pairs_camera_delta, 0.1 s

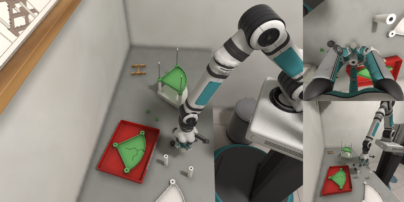R 161 210 1105, 5 64 77, -100 5 2, 15, tips 0 -15 146, 14 -5 146, 9 13 146, -9 13 146, -14 -5 145. Base. Camera 1110, -5 -64 -77

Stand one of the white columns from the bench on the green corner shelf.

position x=-2 y=-59 z=-10 rotation rx=+0.1 ry=+0.2 rz=-0.1 grip=-15 thumb thumb_x=+0 thumb_y=+7 thumb_z=-3 index index_x=-8 index_y=+4 index_z=-5 middle middle_x=-6 middle_y=-8 middle_z=-5 ring ring_x=+4 ring_y=-9 ring_z=-5 little little_x=+9 little_y=+3 little_z=-5 | base forward=+0 left=+0 turn_left=+0.0
